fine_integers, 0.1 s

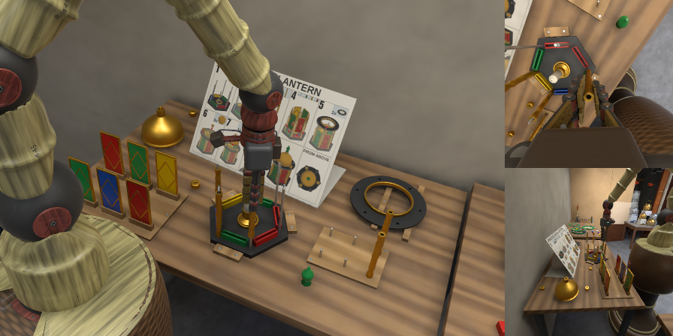R 424 -131 171, -1 0 -100, -77 -64 0, 13. Base. Camera -234 -559 929, 64 42 -65, 58 -81 4
42428,-13094,17086,-28417,13379,155,1256,0,0,0

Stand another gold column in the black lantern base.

42331,-13096,13926,-28420,13374,85,841,-4,10,0
